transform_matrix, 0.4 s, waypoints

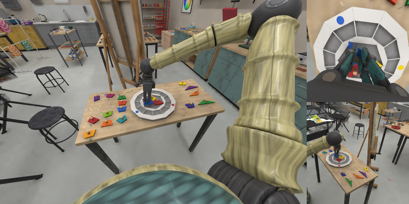R 653 -184 872, -2 7 -100, 96 -28 -4, 13. Base. Head -21 43. Camera 128 -30 1349, 68 -26 -68, -36 -93 0
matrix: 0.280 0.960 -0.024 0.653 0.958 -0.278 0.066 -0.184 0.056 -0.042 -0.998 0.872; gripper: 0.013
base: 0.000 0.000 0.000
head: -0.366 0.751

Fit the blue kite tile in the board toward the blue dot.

matrix: 0.282 0.959 -0.023 0.653 0.958 -0.280 0.066 -0.185 0.057 -0.041 -0.998 0.867; gripper: 0.000
head: -0.365 0.751
